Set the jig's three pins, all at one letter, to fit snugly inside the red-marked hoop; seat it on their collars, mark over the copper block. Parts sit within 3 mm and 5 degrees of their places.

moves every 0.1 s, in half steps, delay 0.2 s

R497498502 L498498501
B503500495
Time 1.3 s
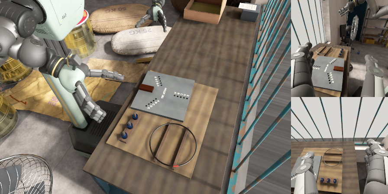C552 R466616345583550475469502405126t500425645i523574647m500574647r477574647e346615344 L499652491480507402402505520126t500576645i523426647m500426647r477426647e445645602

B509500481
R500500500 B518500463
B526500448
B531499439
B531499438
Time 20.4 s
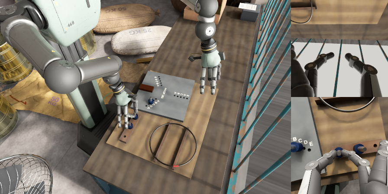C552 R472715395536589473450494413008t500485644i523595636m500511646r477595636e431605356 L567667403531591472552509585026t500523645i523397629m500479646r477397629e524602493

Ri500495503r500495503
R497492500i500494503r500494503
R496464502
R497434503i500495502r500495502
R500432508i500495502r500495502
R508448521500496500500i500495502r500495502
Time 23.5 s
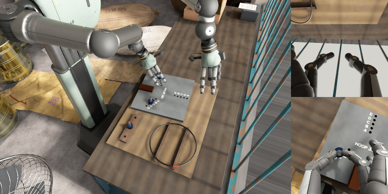C552 R506709458549587498509493401008t500485644i523578644m500511646r477578644e456608396 L568667403531591472552509585026t500523645i523397629m500479646r477397629e524601493

R497502497
R498504496
R498508496e497512494
R497512497e494524495
R497514500e493530493
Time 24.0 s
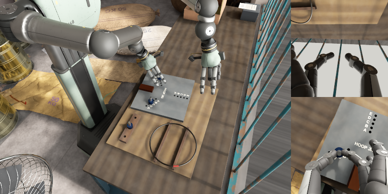C552 R506710457549587498509493401008t500485644i523578644m500511646r477578644e456608396 L567667403531591472552509585026t500523645i523397629m500479646r477397629e524601493

R497514500e493528496
R497514500e496520499
R496512499
R494506500
hold
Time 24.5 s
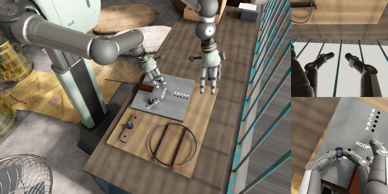C552 R506714457549587498509493401008t500485644i523578644m500511646r477578644e455614395 L567667403531591472552509585026t500523645i523397629m500479646r477397629e524601493

R497498500
hold
R497498500t500509497m500487495
Rt500503499m500495499
R497496500t500499500m500501500
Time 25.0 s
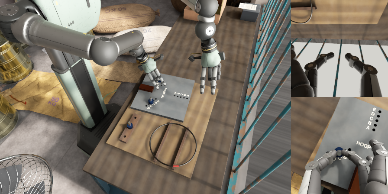C552 R506715457549587498509493401008t500485644i523578644m500511646r477578644e455615395 L567667403531591472552509585026t500523645i523397629m500479646r477397629e524601493

hold
Rt500499500m500500499
Rm500500499
Rt500497500m500502500
R496490499t500492500i500508496m500508500r500508496
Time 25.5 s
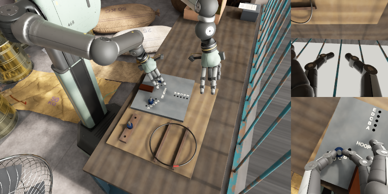C552 R506715457549587498509493401012t500484645i523578644m500513646r477578644e455615395 L567667403531591472552509585026t500523645i523397629m500479646r477397629e524601493

R496478499t500490500i500513493m500511500r500513493
R497452500i500514492r500514492
R496432499t500496500i500513492m500505500r500513492
R488444483i500510493r500510493
R479470464499502501500i500509493r500509493
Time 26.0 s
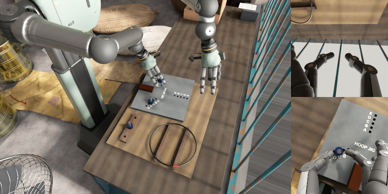C552 R506707457549587499509493401031t500475645i523591638m500523646r477591638e455612394 L567667403531591472552509585026t500523645i523397629m500479646r477397629e524602493

R467482439499506501500i500506495r500506495
R458486419500508500500
R451488410501508501500i500502498r500502498
R449490408500508503500
R448490407500510503500
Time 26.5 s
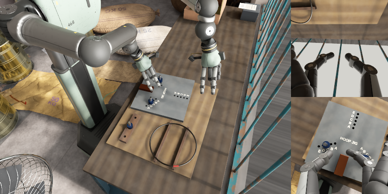C552 R498700443549587496505493400032t500474645i523602630m500524646r477602630e451605382 L568667403531591472552509585026t500523645i523397629m500479646r477397629e524602493

R449488408499508501500
R449488408499508501500
R451488410501508501500
R451488407501508501500
R449488408500508503500
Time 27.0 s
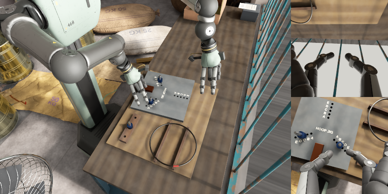C552 R485698417547588493497493400032t500474645i523602629m500524646r477602629e436600361 L567667403531591472552509585026t500523645i523397629m500479646r477397629e524602493

R449490408500510503500
R451488410499510501500
R452490411499508501500
R454498415500508503500e398494459
R467526442e430512475
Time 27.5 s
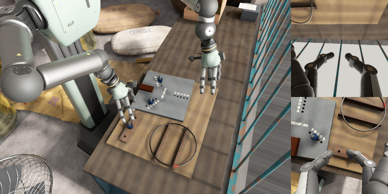C552 R472695392545589489489493401032t500474645i523602629m500524646r477602629e411597342 L567667403531591472552509585026t500523645i523397629m500479646r477397629e524602493

R482554469500502500500e464532488
R494562489e489542500
R499550499
R500526503
R499508504
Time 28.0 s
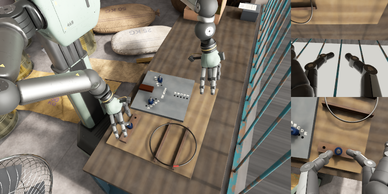C552 R466705380543589488486494401032t500474645i523602629m500524646r477602629e394601336 L567667403531591472552509585026t500523645i523397629m500479646r477397629e524601493

hold
hold
hold
hold
R500498503
R502498504
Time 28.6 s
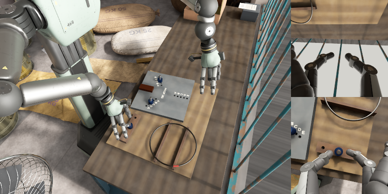C552 R466708381543589488486494401032t500474645i523602629m500524646r477602629e394604336 L567667403531591472552509585026t500523645i523397629m500479646r477397629e524601493

hold
hold
hold
R494506503t500503500m500497500
R493514504t500504500m500496500
R494522503t500504500m500496500
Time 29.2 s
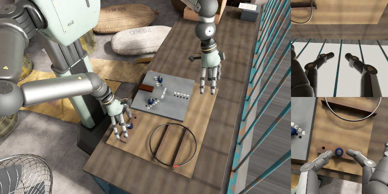C552 R466708381543589488486494401032t500474645i523602629m500524646r477602629e395604336 L567667403531591472552509585026t500523645i523397629m500479646r477397629e524601493

R499524501t500504500m500496500
R499520501t500504500m500496500
R499514501t500504500m500496500
R500506503t500504500m500496500
R500502503t500504500m500496500
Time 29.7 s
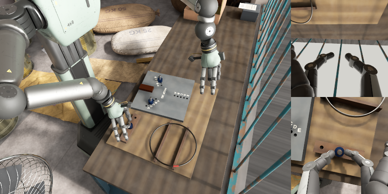C552 R465714381543589488486494401021t500480645i523602629m500518646r477602629e395608337 L567667403531591472552509585026t500523645i523397629m500479646r477397629e524601493

R499500501t500504500m500496500
Rt500504500m500495500
Rt500504500m500495500
Rt500501500m500499500
Rt500504498i500498502m500492496r500498502
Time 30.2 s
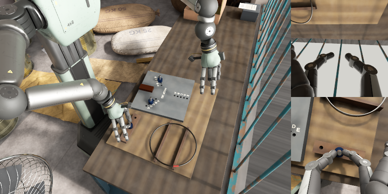C552 R465714381543589488486494401011t500484645i523602629m500513647r477602629e395608337 L567667403531591472552509585026t500523645i523397629m500479646r477397629e524601493

Rt500509496i500496504m500485493r500495504
Rt500512495i500494505m500481491r500494505
Ri500494505m500483492r500494505
Rt500512495i500494505m500482492r500494505
Ri500494505r500493505
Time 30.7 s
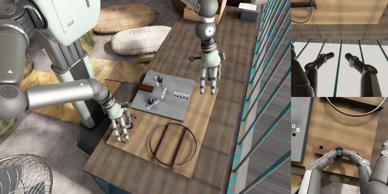C552 R465714381543589488486494401008t500486644i523598633m500511646r477598633e395608337 L567667403531591472552509585026t500523645i523397629m500479646r477397629e524601493

Ri500493505r500493504
Rr500493504
R499492501r500493504
R499462501i500496502r500493504
R502436504i500496502r500493504
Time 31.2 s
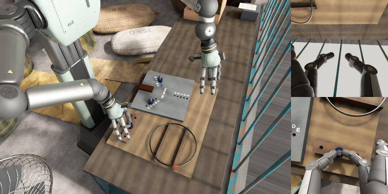C552 R465714381543589488486494401008t500486644i523589640m500511646r477588640e395608337 L567667403531591472552509585026t500523645i523397629m500479646r477397629e524601493

R516448515i500495503r500494503
R535474527500498500500i500495503r500495503
R561490543499494499500e580492526
R581496554499494499500
R590498562499494499500
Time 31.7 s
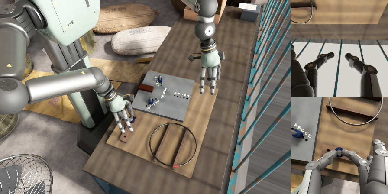C552 R471704385544589489487494401008t500486644i523583643m500511646r477579645e399603337 L567667403531591472552509585026t500523645i523397629m500479646r477397629e524601493

R590498565500494497500
R587498563500492497500
R587498562498492496500
R587498562498492496500
R588498561500494497500
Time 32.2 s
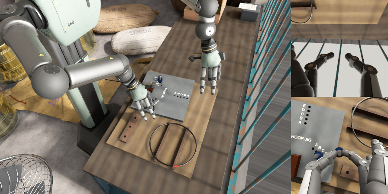C552 R496705401546588491494493400008t500486644i523582644m500511646r477578645e424604350 L567667403531591472552509585026t500523645i523397629m500479646r477397629e524601493

R588498561500494497500
R588498561500492497500
R587500560500492497500
R581500557498494496500
R561510543500496494500
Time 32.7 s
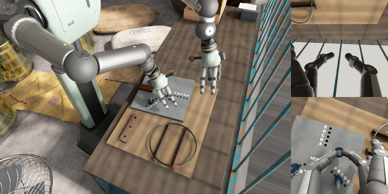C552 R521705418548587494501493400008t500486644i523582644m500511646r477578645e442608368 L568667403531591472552509585026t500523645i523397629m500479646r477397629e524601493

R535520524
R512516508501498499500
R500502500
hold
hold
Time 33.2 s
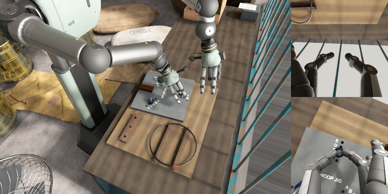C552 R533709426550586495504493400008t500486644i523581644m500511646r477578645e450612381 L568667403531591472552509585026t500523645i523397629m500479646r477397629e524601493

hold
hold
R496498499
R494498497
hold
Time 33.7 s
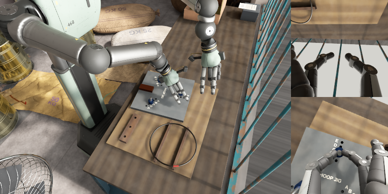C552 R533709426550586495504493400008t500486644i523581644m500511646r477578645e450611381 L567667403531591472552509585026t500523645i523397629m500479646r477397629e524601493

hold
hold
R497502500
R497506500
R497510500
R497512500
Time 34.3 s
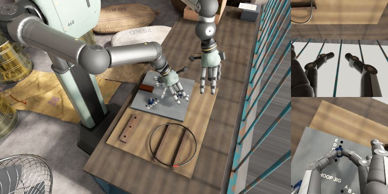C552 R533709426550586495504493400008t500486644i523581644m500511646r477578645e449612381 L567667403531591472552509585026t500523645i523397629m500479646r477397629e524601493

R496514499
R497514497
R499514499
R497512500
hold
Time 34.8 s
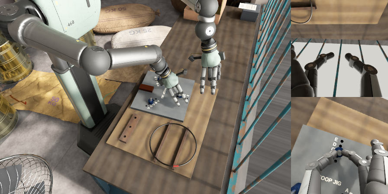C552 R533713426550586495504493400008t500486644i523581644m500511646r477578645e449614382 L567667403531591472552509585026t500523645i523397629m500479646r477397629e524601493

hold
hold
Rt500506498m500491497
Rt500500499m500499500
Rt500499500m500501500
Rt500499500
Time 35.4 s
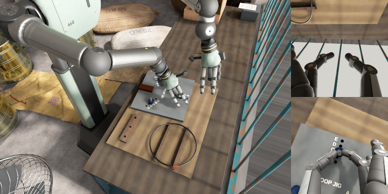C552 R533715426550586495504493400008t500486644i523581644m500512646r477578645e449615382 L567667403531591472552509585026t500523645i523397629m500479646r477397629e524601493

Rt500499500m500500499
R497496500t500499500m500501499
R497490500t500495500i500501499m500505500r500502499
R497478500t500494500i500511493m500507500r500513493
R496452499i500513492r500514492
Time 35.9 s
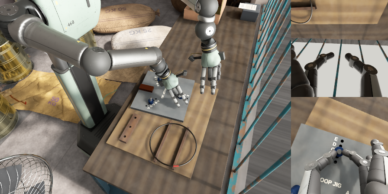C552 R533715426550586495504493400012t500484645i523581644m500514646r477578645e449615382 L567667403531591472552509585026t500523645i523397629m500479646r477397629e524601493

R493430499i500513491r500514492
R486436489501504501500i500512491r500512492
R472462477504508504500i500509493r500510492
R462482447504512507500i500506495
R454492421507516510500r500504496
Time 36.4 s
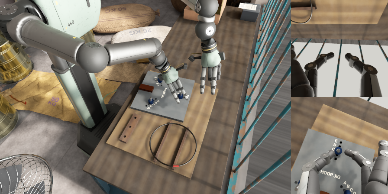C552 R532703425550586495502493400025t500478645i523596635m500520646r477595636e449608379 L567667403531591472552509585026t500523645i523397629m500479646r477397629e524601493

R452500402510518510500i500501499r500503498
R454502397509520508500i500503497 L494500497
R459504395507520510500r500504496 L487508493
R460502394507520510500r500504496 L477520489
R464502395507520510500r500503497 L464536483500502500500
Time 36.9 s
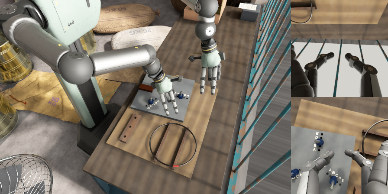C552 R520701404543590494488500401025t500478645i523600631m500521646r477599633e438605363 L567667403531591472552509585026t500523645i523397629m500479646r477397629e524601493

R466502393507522510500 L453550475
R469504393507520510500 L445560468
R467504392507520510500 L442566465500502500500
R470508398505520510500 L442566465
R477514404503520508500 L442564468500502500500
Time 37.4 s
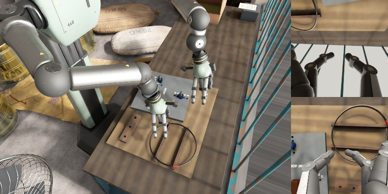C552 R511702375533594494468505405025t500478645i523600631m500521646r477602629e425604351 L558679397530591472552509585026t500523645i523397629m500479646r477397629e522608489

R480522413504518507500 L447564469
R482526420504516507500 L452560472499502499500
R485530425503516508500 L454560473
R488532434502516507500 L458556474500502500500
R491528448500510503500 L464552477500502500500
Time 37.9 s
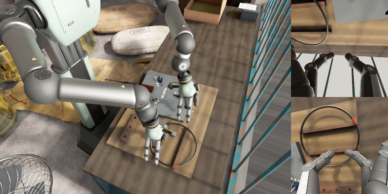C552 R505707349524597494452506413025t500478645i523600631m500521646r477602629e420606347 L543697387530591472554509584026t500523645i523397629m500479646r477397629e517618481

R492522459499504501500 L465550478
R494510480 L471538484
R496500496 L477528489
L490512496
L496504502
